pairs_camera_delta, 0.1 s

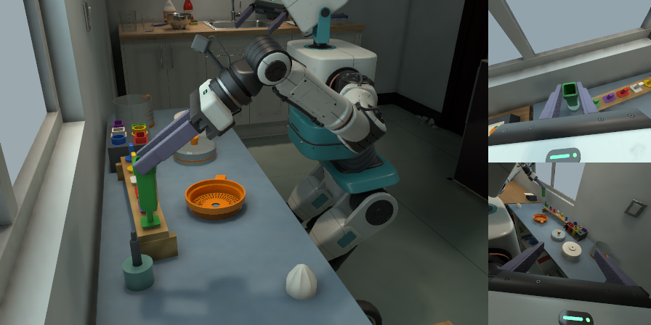R 35 -502 1553, -51 70 -50, -85 -32 42, 128. L -165 -5 699, -78 60 17, -12 -42 90, 36. Base. Camera 546, 0 -90 -43

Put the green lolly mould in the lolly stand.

R: position x=+0 y=+0 z=+0 | L: position x=-31 y=-21 z=+39 rotation rx=+0.0 ry=-0.5 rz=-0.2 grip=-10
